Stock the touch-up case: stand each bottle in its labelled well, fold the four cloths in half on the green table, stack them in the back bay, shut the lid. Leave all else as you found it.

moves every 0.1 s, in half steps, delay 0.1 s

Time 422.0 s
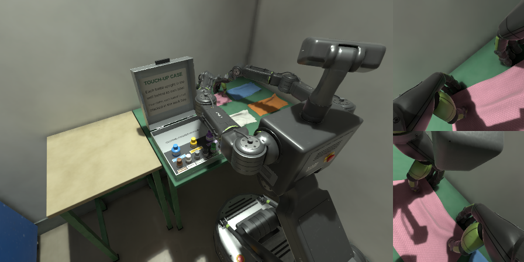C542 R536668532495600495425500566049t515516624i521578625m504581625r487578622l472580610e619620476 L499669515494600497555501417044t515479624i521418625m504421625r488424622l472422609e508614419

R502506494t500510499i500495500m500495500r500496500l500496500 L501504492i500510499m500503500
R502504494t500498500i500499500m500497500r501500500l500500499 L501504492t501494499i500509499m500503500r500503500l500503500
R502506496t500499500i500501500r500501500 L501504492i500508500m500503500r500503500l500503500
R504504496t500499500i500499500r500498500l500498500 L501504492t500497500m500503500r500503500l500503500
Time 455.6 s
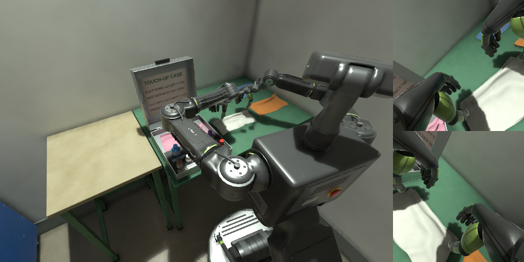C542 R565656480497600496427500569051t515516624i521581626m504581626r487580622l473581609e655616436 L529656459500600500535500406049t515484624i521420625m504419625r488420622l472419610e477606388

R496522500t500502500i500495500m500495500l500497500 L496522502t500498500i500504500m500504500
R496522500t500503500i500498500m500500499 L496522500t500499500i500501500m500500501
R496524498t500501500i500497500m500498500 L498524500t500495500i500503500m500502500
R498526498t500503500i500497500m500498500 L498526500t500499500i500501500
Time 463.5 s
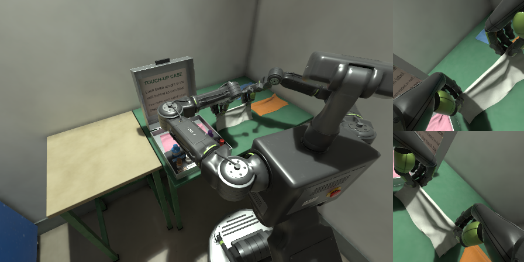C542 R569649475496600496427500569001t516542622i521557625m504558625r487553622l473555609e659615435 L531650452500600500535500406001t516458622i521443625m504442624r488446622l472444609e475604387

R497446490 L497446488i499506498m500502499
R495446490 L497444488t500495498m500503500
R487448485 L489448485
R478454480 L478454480e482472479
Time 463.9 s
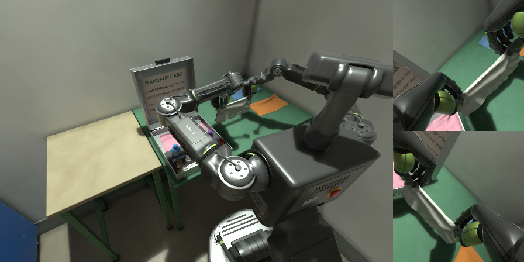C542 R568638473496600496427500569001t516542622i521557625m504558625r487553622l473555609e658610435 L530638451500600500535500406000t516458623i521442625m504442625r488447622l472445609e475598386

R464464473 L464466473t500494498r500501500l500501500
R453476467e467480511 L451476468
R447488466 L445488464
R445494464 L445496462i500507498
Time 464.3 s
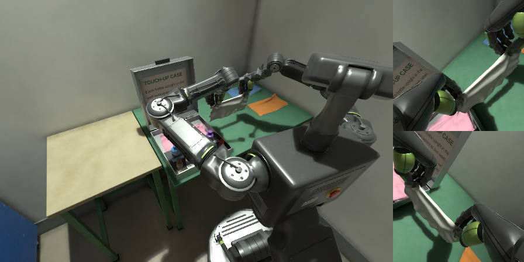C542 R559631468496600496427500569001t516542622i521557625m504558625r487553622l473555609e652606438 L522632445500600500535500406000t516458623i520442625m504443625r488448622l472446609e469594380

R445496464 L445498464
R445498466 L445498466e460500449
R445498466 L445498466
R447498466 L445498464t500493498m500503499
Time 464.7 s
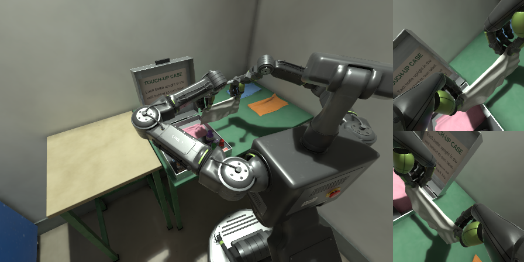C542 R547631460497600496427500569001t516542622i521557625m504558625r487553622l473555609e642603440 L509631437500600500535500406000t516458623i521443626m504443625r488448622l472446609e460596369

R447500464 L445500464
R447498464 L445496466r500501500
R447498466 L447498464l500501500
R447498466 L447498464
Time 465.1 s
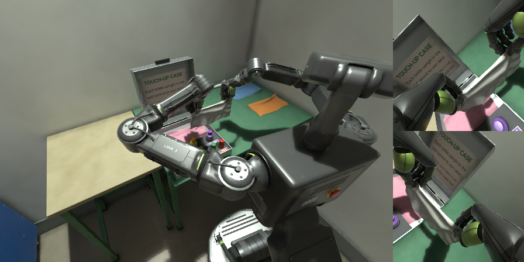C542 R535631453497600496427500569001t516542622i521557625m504558625r487553622l473555609e630602441 L497632430500600500535500406000t516458623i521442626m503443625r488448622l472446609e452598356

R447498466 L447498466
R447498466 L447498466
R447496466 L447498466
R449496466 L447496466
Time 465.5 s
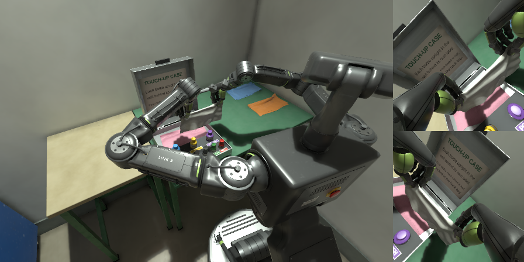C542 R522631446497600496427500569001t516542622i521557625m504558625r487553622l473555609e618601441 L485632422500600500535500406000t516458623i521442626m503443625r488449622l472447609e447601343

R451498468 L449498466
R454500469e455492487 L453500467
R464504473 L462502473
R472508478 L472506478
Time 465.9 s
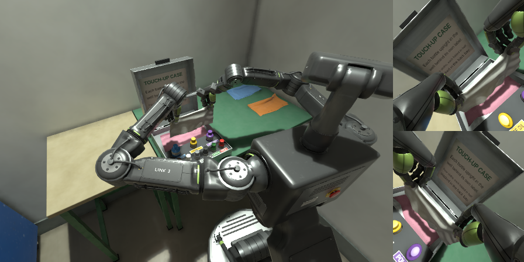C542 R511631439497600497427500569001t516542622i521557625m504558625r487553622l473555609e606599438 L473632415500600500535500406000t516458623i521442626m503443625r488449622l472447609e445603330

R479512482 L479512482
R483514483 L481514483
R485514483 L483512483
R487512485 L487512483
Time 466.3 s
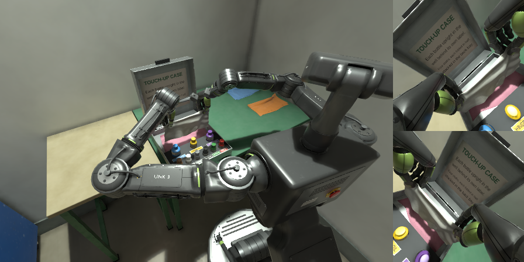C542 R506634435497600497427500569001t516542622i521557625m504558625r487553622l473555609e600600436 L468635412500600500535500406000t516458623i521442626m503443625r488449622l472447609e445605323

R493506490 L493506488
L500500496
hold
hold
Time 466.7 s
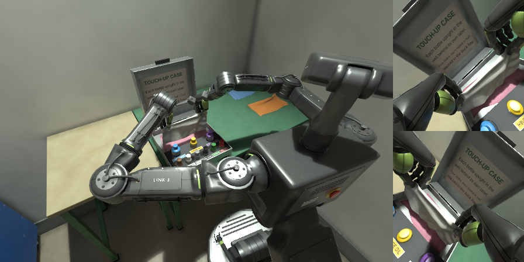C542 R504636433497600497427500569001t516542622i521557625m504558625r487553622l473555609e598601436 L466637410500600500535500406000t516458623i521442626m503443625r488449622l472447609e445606319

hold
hold
R504498500
R506498502
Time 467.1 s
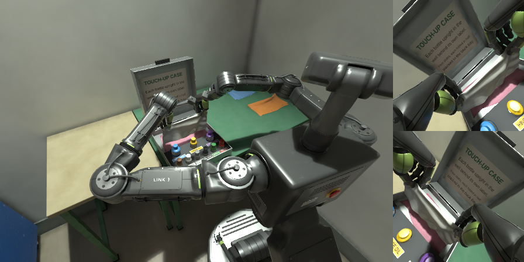C542 R504636433497600497427500569001t516542622i521557625m504558625r487553622l473555609e598601436 L467637410500600500535500406000t516458623i521442626m503443625r488449622l472447609e445606319

hold
hold
hold
hold
hold
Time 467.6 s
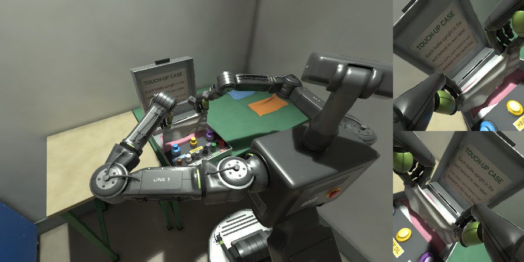C542 R504636434497600497427500569001t516542622i521557625m504558625r487553622l473555609e598601436 L467637410500600500535500406000t516458623i521442626m503443625r488449622l472447609e445606319

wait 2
R504506496 L502508496
R506516494 L504518494
R507522491 L506522494
R507524491 L506524494
